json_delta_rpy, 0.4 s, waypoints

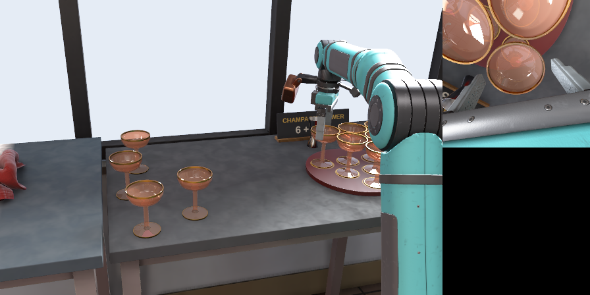R 705 -469 128, 0 0 -100, -50 86 0, 110. Camera -122 536 600, 74 -55 -39, -59 -80 1

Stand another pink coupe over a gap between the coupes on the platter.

{"arm": {"position": {"x": -0.8, "y": 61.9, "z": 49.1}, "rotation": {"roll": -0.1, "pitch": 0.0, "yaw": -3.3}}}
